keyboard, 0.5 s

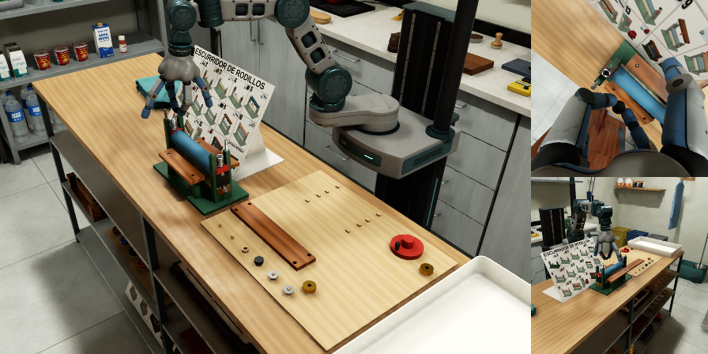R -245 657 1304, -11 99 -4, 56 3 -83, 18, tips 0 -19 157, 98 0 155, 0 18 157, -97 0 156. Base. Camera 875, 0 56 83, 100 0 0

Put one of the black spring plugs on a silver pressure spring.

> a22 f36 w41 i2 q2 l6 x15
